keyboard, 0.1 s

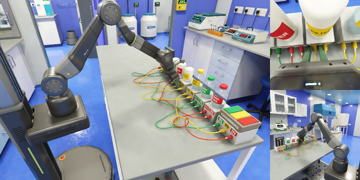R 261 510 870, 45 88 13, 26 0 -97, 27. Base. Camera 547, -1 53 85, 100 2 0

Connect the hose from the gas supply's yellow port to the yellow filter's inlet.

> a3 r8 s1
